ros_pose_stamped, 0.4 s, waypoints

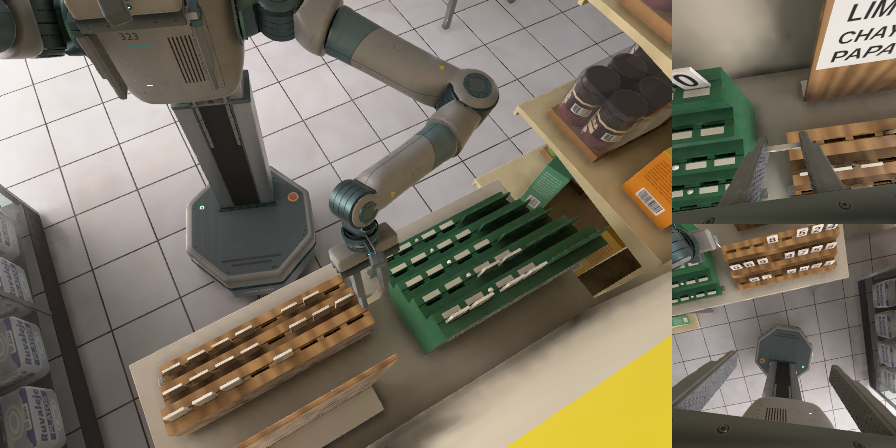R 358 54 642, 0 0 -100, 0 -100 0, 128. L 627 365 254, 41 15 -90, 35 -94 1, 43. Base. Camera 867 236 1150, -42 7 -90, 14 99 1
right_pose: {position: {x: 0.3583, y: 0.0542, z: 0.6424}, orientation: {x: 1.000, y: 0.000, z: -0.001, w: 0.000}}
right_gripper: {position: 0.1280}
left_pose: {position: {x: 0.6269, y: 0.3648, z: 0.2541}, orientation: {x: -0.960, y: -0.174, z: -0.218, w: 0.037}}
left_gripper: {position: 0.0427}
base: {forward: 0.0000, left: 0.0000, turn_left: 0.000}

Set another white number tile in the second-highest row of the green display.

right_pose: {position: {x: 0.3584, y: 0.0536, z: 0.6427}, orientation: {x: 1.000, y: 0.000, z: -0.001, w: 0.000}}
left_pose: {position: {x: 0.6044, y: 0.5447, z: 0.2746}, orientation: {x: -0.959, y: -0.173, z: -0.220, w: 0.039}}
left_gripper: {position: 0.0328}
base: {forward: 0.0000, left: -0.0001, turn_left: 0.000}
